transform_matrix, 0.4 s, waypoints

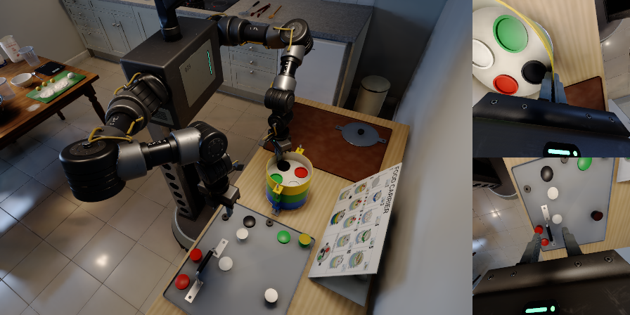R 404 -394 292, 0 0 -100, 100 -10 0, 42. L 460 -14 157, 0 0 -100, -73 68 0, 3. Base. Camera 669 -748 1013, -33 58 -75, 91 42 -7
right matrix: 0.095 0.995 -0.001 0.404 0.995 -0.095 0.000 -0.394 0.000 -0.001 -1.000 0.292; gripper: 0.042
left matrix: -0.682 -0.731 0.004 0.460 -0.731 0.682 -0.002 -0.014 -0.001 -0.004 -1.000 0.157; gripper: 0.003
base: 0.000 0.000 0.000

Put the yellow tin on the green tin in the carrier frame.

right matrix: 0.096 0.995 0.001 0.404 0.995 -0.096 0.000 -0.394 0.000 0.001 -1.000 0.292; gripper: 0.056
left matrix: -0.682 -0.731 0.003 0.459 -0.731 0.682 0.000 -0.014 -0.002 -0.003 -1.000 0.155; gripper: 0.022
